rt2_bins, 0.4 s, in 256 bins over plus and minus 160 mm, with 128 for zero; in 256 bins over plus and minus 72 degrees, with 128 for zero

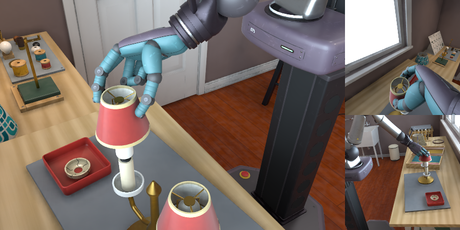R 586 154 309, 56 34 -76, 52 -86 0, 60, tips 15 10 124, 24 84 126, 7 86 125, -10 41 60, -22 41 54. Base. Camera 732 566 608, -40 -69 -60, -87 50 0

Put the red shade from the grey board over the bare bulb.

0 127 127 128 128 128 128 137 128 129 128 128 128 128 128 128 128 128 128 128 128 128 128 128 128 128
